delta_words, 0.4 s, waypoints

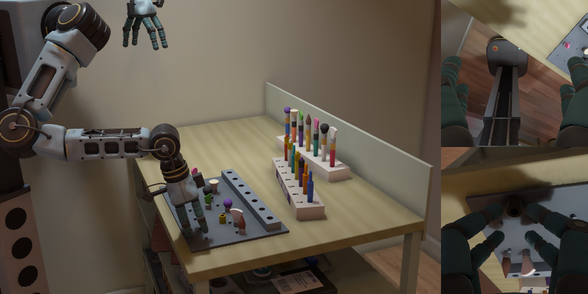R -85 574 1030, 24 97 5, -18 0 98, 24, tips 19 -20 131, 19 21 131, -19 21 131, -19 -21 131. L -239 220 1524, 0 100 0, 78 0 -62, 112, tips 19 66 131, 19 -66 131, -19 -66 131, -19 66 131. Base. Camera 610, -2 35 94, 100 5 0

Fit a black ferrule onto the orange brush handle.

R down 6 tipaway 0 close 1t500500500i500500500m500501500r500500500 L right 0 tipaway 0 B500500500
